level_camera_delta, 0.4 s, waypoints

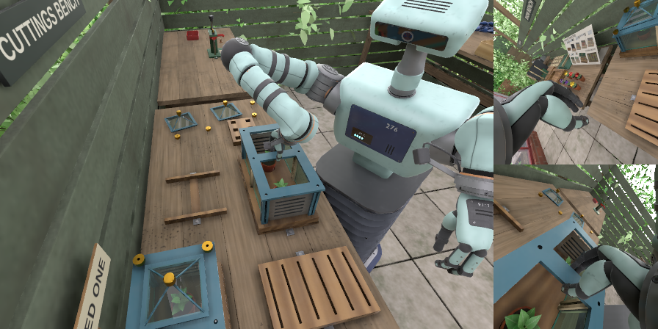R 89 527 598, -1 100 0, -21 -1 98, 27, tips 12 19 104, 19 59 106, 5 59 105. L 322 397 196, 0 100 0, 23 0 97, 17, tips 13 -24 105, 20 -54 105, 5 -54 105. Base. Camera 690, -1 69 72, 100 1 0

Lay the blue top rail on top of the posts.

R500509500500500500485t501516495i499491498m499492497 L500500500500500500499t500500500i500500500m500500500 B500500500
